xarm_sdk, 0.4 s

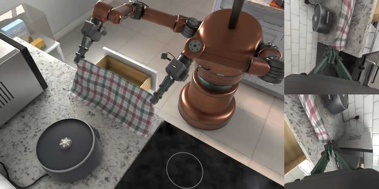R 865 -522 1077, 83 1 -56, 56 0 83, 1. L 864 -79 1077, 81 -18 -56, -55 12 -83, 1. Camera 1342 189 1817, -50 -35 -79, -56 83 -1
right.set_servo_cartesian([865.0, -522.5, 1077.2, 124.1, -0.4, 90.2])
right.set_gripper_position(9)
left.set_servo_cartesian([864.1, -78.9, 1077.1, -124.0, -0.2, -102.6])
left.set_gripper_position(9)

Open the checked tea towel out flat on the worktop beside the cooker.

right.set_servo_cartesian([892.8, -522.7, 1168.5, 116.7, 0.2, 87.2])
right.set_gripper_position(1)
left.set_servo_cartesian([888.0, -79.0, 1168.7, -116.2, -0.3, -105.0])
left.set_gripper_position(0)
